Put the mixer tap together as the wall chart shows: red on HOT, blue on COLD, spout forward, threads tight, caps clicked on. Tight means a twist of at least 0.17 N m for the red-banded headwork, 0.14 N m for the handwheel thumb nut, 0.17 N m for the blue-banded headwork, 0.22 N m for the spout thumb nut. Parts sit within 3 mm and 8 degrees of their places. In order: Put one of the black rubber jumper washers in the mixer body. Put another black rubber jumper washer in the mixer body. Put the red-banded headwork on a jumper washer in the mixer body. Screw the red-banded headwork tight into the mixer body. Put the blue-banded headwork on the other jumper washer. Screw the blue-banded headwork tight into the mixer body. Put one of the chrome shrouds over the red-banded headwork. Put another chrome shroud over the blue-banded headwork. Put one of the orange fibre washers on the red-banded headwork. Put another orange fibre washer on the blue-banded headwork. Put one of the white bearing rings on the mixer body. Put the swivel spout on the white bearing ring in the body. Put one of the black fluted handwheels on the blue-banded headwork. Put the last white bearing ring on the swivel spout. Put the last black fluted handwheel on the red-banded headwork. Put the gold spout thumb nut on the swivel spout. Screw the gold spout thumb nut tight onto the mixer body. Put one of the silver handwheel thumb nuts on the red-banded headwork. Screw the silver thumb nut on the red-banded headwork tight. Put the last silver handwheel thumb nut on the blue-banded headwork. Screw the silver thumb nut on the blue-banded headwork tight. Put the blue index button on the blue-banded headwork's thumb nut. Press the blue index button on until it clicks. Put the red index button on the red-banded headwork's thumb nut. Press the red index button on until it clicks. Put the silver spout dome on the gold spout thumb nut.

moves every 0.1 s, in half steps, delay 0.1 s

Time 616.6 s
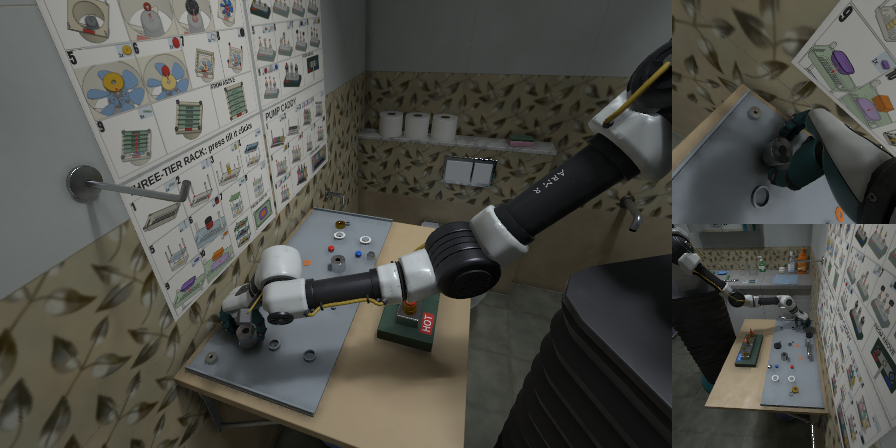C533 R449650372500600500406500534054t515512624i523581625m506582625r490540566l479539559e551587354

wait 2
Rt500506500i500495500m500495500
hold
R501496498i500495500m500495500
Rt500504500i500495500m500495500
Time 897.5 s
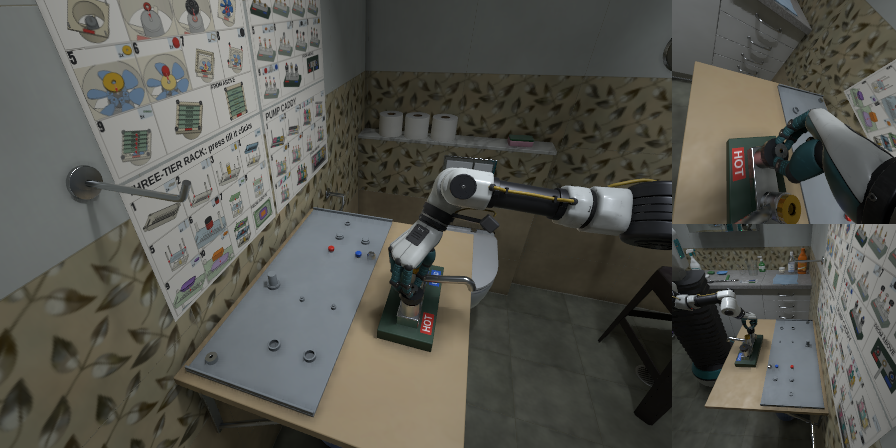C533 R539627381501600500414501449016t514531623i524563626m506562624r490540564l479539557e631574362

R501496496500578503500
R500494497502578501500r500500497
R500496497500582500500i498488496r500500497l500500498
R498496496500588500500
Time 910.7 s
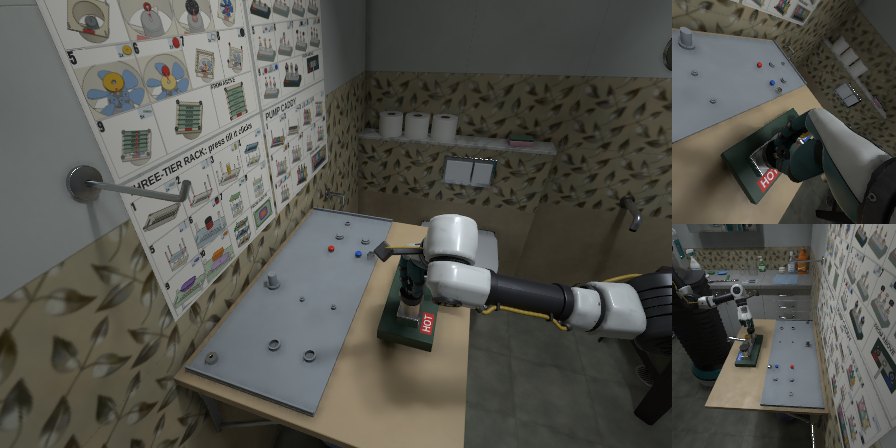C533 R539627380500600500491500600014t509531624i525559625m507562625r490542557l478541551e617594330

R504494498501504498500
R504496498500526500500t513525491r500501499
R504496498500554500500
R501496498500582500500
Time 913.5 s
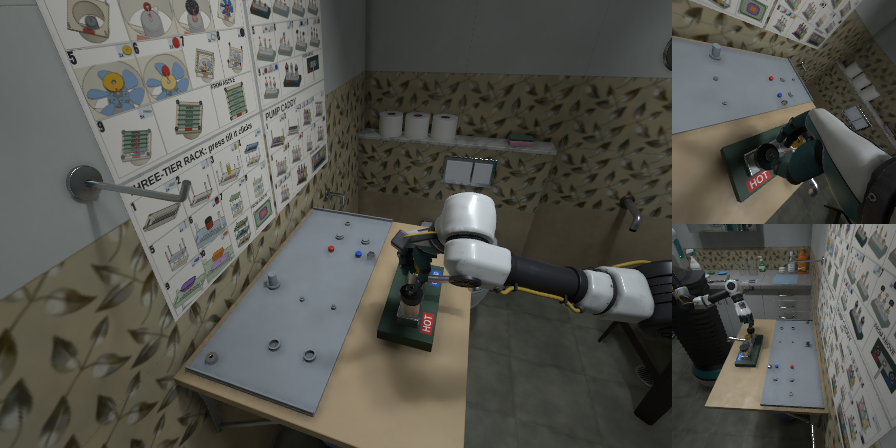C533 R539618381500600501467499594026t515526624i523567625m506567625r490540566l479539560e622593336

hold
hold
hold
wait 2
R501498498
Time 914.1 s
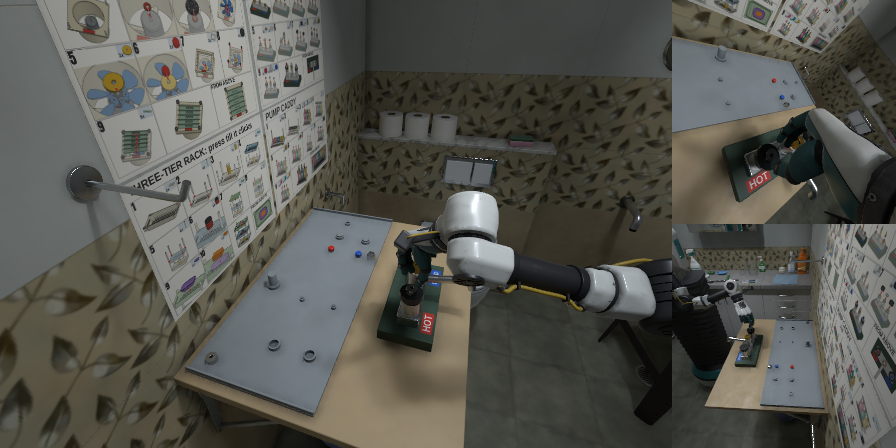C533 R539618380500600500466499594026t515526624i523567625m506567625r490540566l479539560e623593336

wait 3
B501499503
B506495512
R500498500 B512489526
R495500504498500499500 B519483541
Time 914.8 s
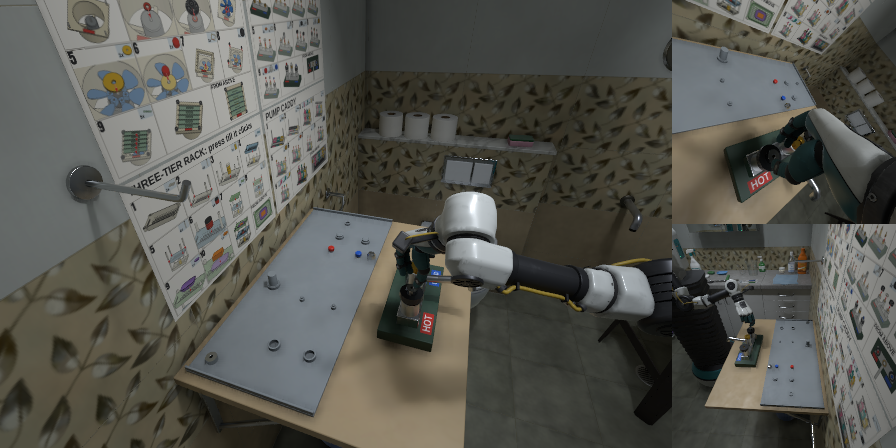C533 R537618379499600501464499593026t515526624i523567625m506567625r490540566l479539560e621593337

B525478553
B530475562
B534472569
R500496493 B535471573
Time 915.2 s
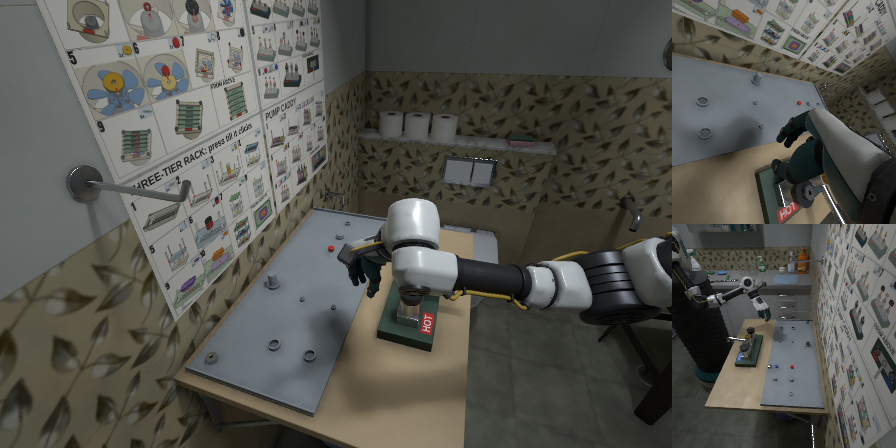C533 R509619372500600500451500587026t515526624i523567625m506567625r490540566l479539560e598592342

B535472573
B533473569
B530475563
B525479553
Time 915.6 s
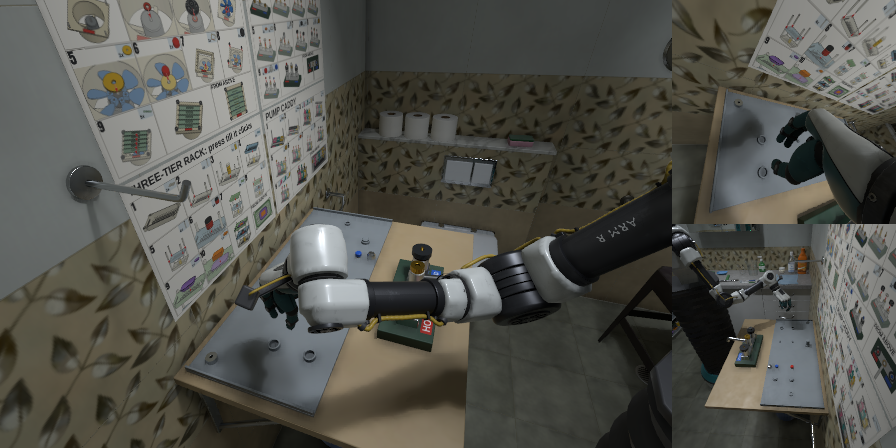C533 R471619352500600500433500574026t515526624i523567625m506567625r490540566l479539560e565593343

B519483541
B513488528
B506495512
hold
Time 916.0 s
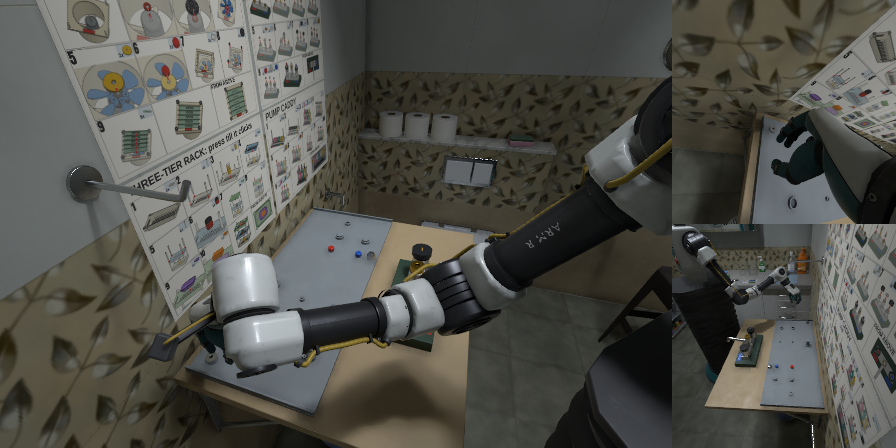C533 R451619337500600500424500565026t515526624i523567625m506567625r490540566l479539560e546593340

hold
hold
hold
hold
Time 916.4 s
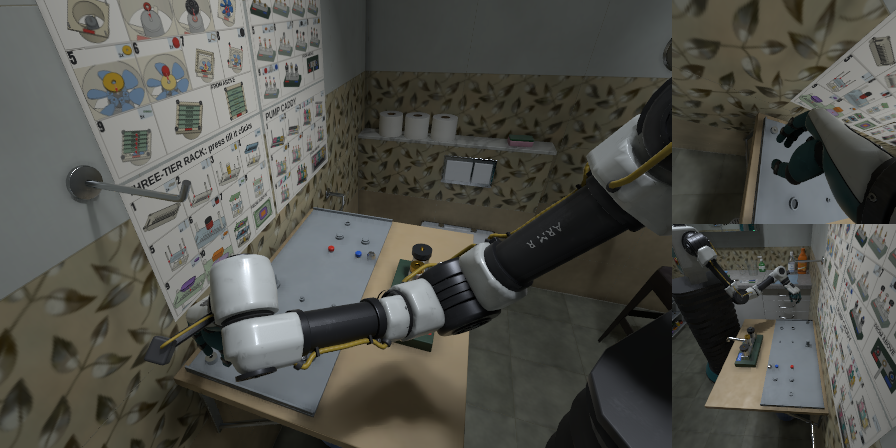C533 R451618336500600500424500565026t515526624i523567625m506567625r490540566l479539560e545593340

hold
hold
hold
R497502508500502500500t500496500i500504500m500504500
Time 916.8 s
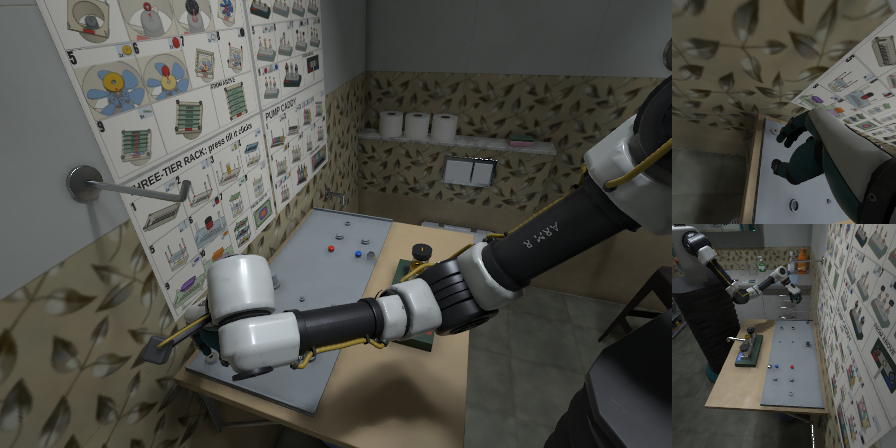C533 R451619337500600500424500565026t515526624i523567625m506567625r490540566l479539560e545593340

R487512518500504500500
R473526534500508500500
R461540551500510500500
R451554564502512501500
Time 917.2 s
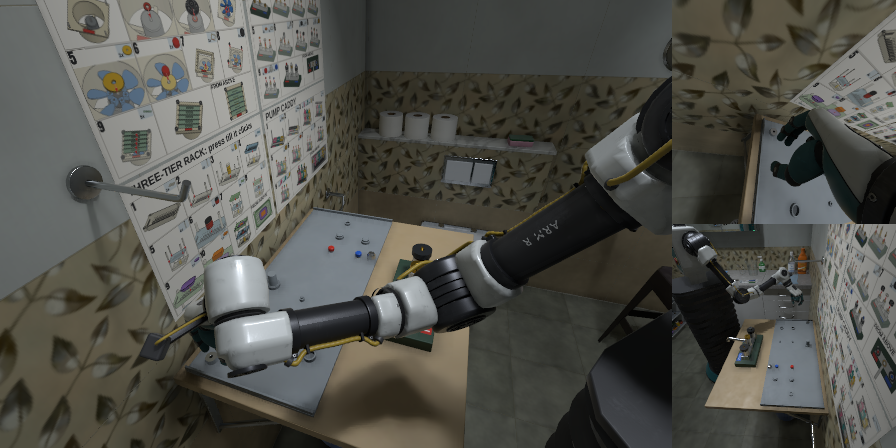C533 R448622341500600500426501567033t515523624i524571625m506571625r490540566l479539560e543591340

R445564569502514501500
R450564562500514503500
R460556552500512503500
R475548534500508503500
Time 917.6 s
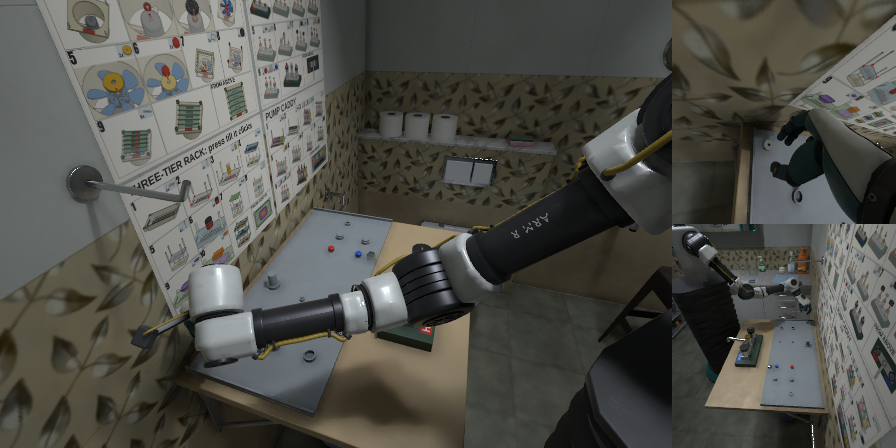C533 R436636355501600500433501574034t515522624i524571625m506571625r490540566l479539560e534586338

R487540518
R496530505502502501500
R502520501
R503512500
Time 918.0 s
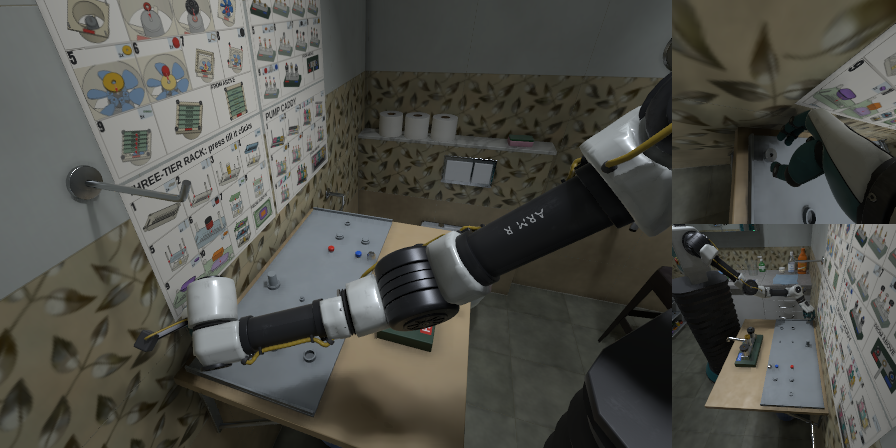C533 R432645360500600500436501576034t515522624i524571625m506571625r490540566l479539560e528582333

R504508498
hold
R503498500
hold
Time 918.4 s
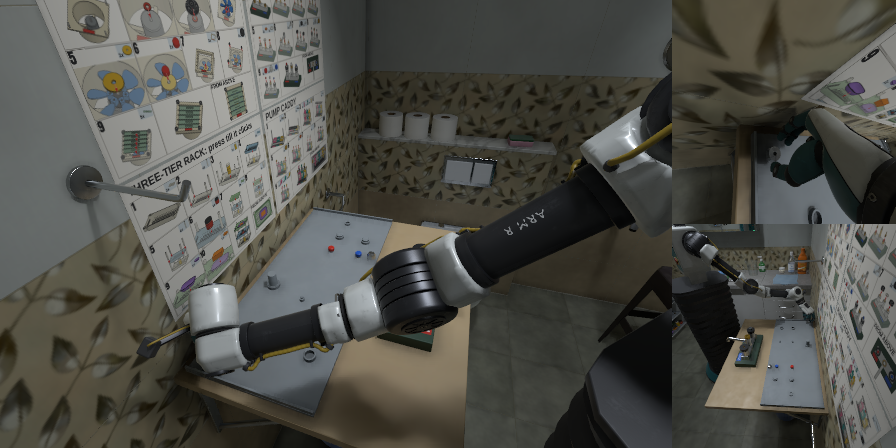C533 R432648360500600500436500577034t515522624i524571625m506571625r490540566l479539560e527582332

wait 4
R504494498
hold
hold
R503502500
R503508500
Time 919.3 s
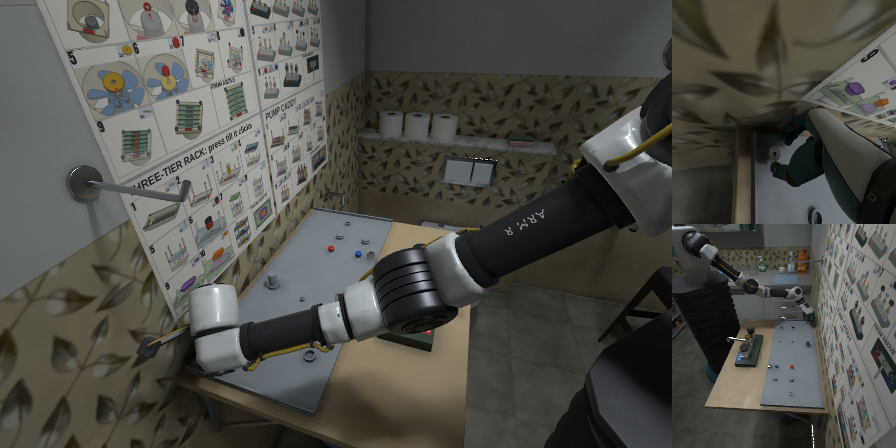C533 R432648360500600500436500577034t515522624i524571625m506571625r490540566l479539560e527582332

R504514498
R504518498
R503514500
R503506500
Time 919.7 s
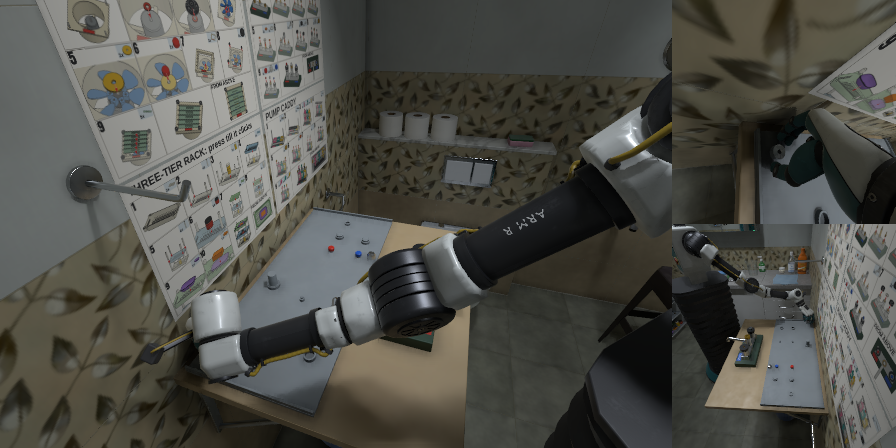C533 R432652360500600500436500577034t515522624i524571625m506571625r490540566l479539560e526581330

hold
hold
hold
Rt500506500i500495500m500495500
hold
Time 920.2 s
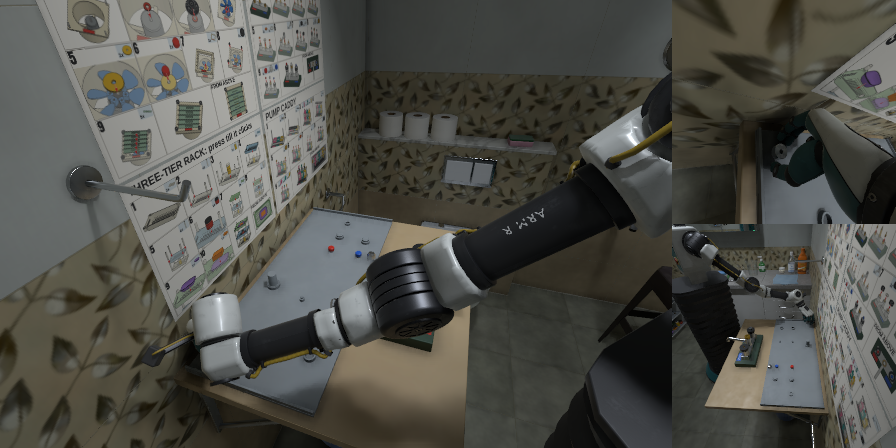C533 R432653360500600500436500577034t515522624i524571625m506571625r490540566l479539560e525580329

R503496500i500495500
Rt500504500i500495500m500495500
Rt500504500i500495500
Rt500505500i500495500m500495500
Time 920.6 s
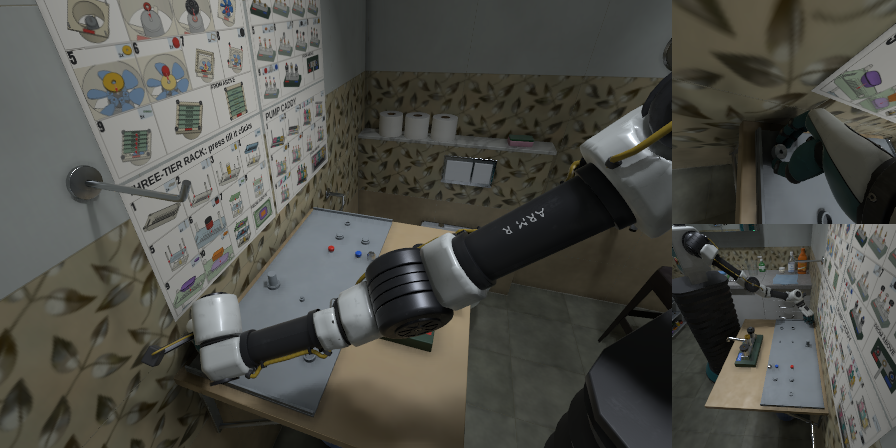C533 R432653360500600500436500577022t515527625i524565626m506565625r490540566l479539560e525580329

Rt500505500i500494500m500495500
Rt500501500i500499500m500495500
Rt501505499i500498499m500499500
Rt501510497i499496498m500499498r500500499l500500499
Rt501514496i499494498m500497498r500500497l500500497
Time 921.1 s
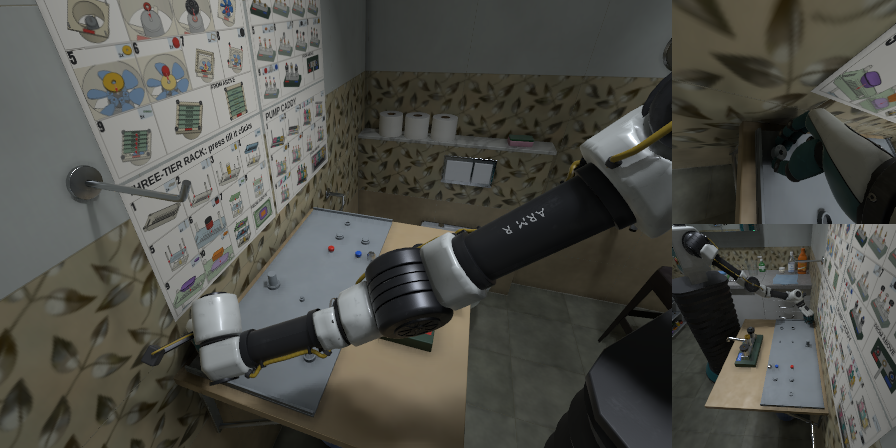C533 R432653360500600500436500577019t515528625i524562626m506561626r490540566l479539560e524580329

Rt501514496i499494498m500496498
R503492500i499493498m500495498r500500497
R503486500r500500497l501501498
R508476499l501501498
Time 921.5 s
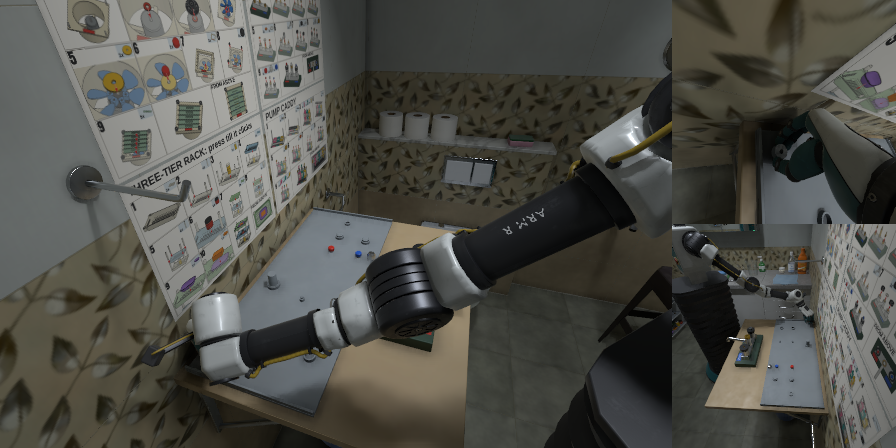C533 R432653360500600500436500577017t514530624i524562626m506562625r490540563l479539557e525580329

R515464496t502512497r500500497l501501498
R522456494r500500497l500500498
R528452488
R530458490r499501497l500500498
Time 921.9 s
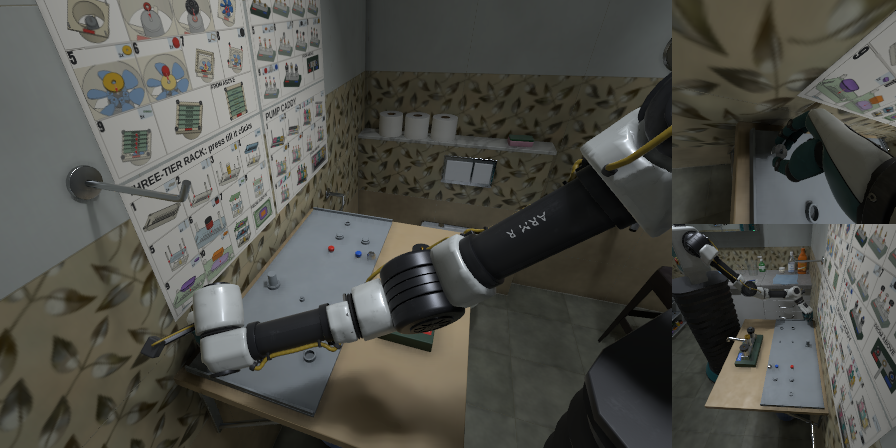C533 R435646359500600500436500577017t515530624i524562626m506562625r491540559l479540554e530584334

R523468492
R514480495
Rr500501499l500501499
hold
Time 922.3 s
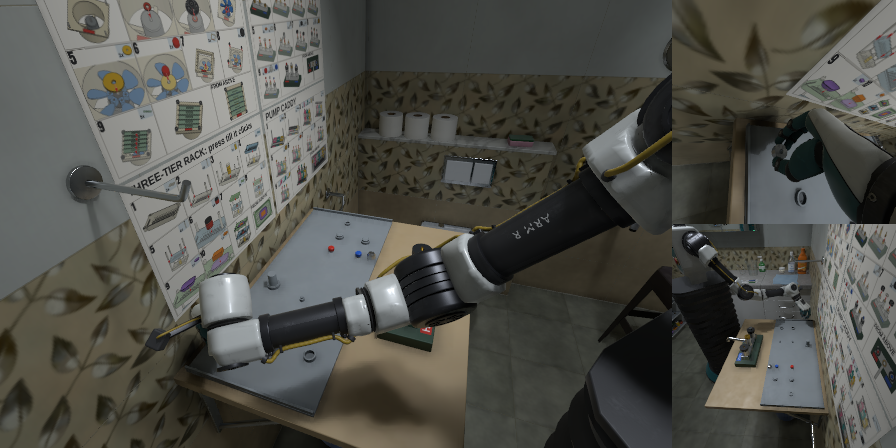C533 R439641358500600500436500577017t515530624i524562626m506562625r490541557l479540552e536587339

hold
Rr500501499l500501499
hold
B499500499
B495500492
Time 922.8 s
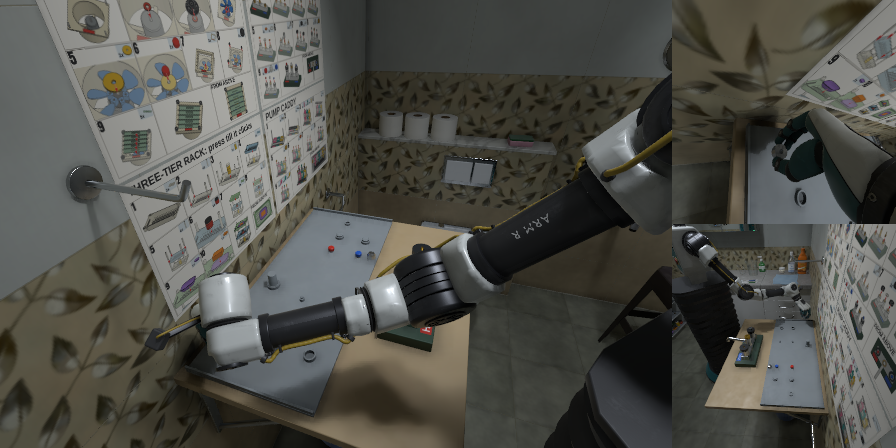C533 R439641358500600500436500577017t515530624i524562626m506562625r490542556l478542551e536587339

B486500480
R507494500 B476500465
B467501452
B459502442
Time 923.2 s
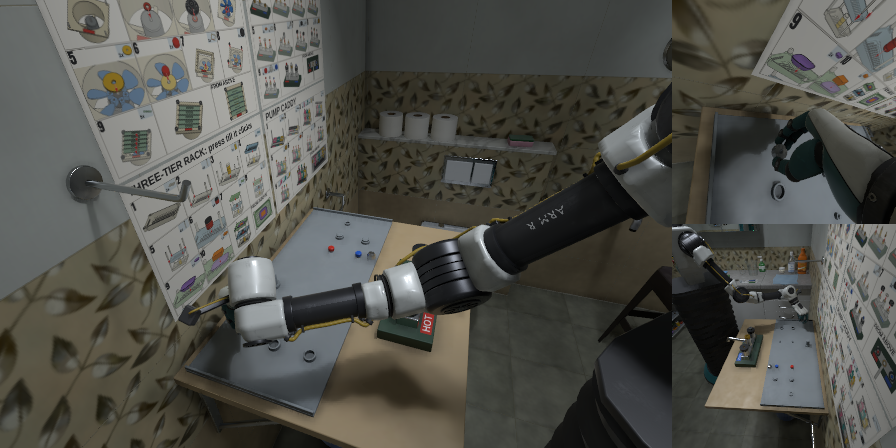C533 R452641373501600500442500581017t515530624i524562626m506562625r490542556l478542551e546588345

B453502433
B451502430
B449503426
B451503429
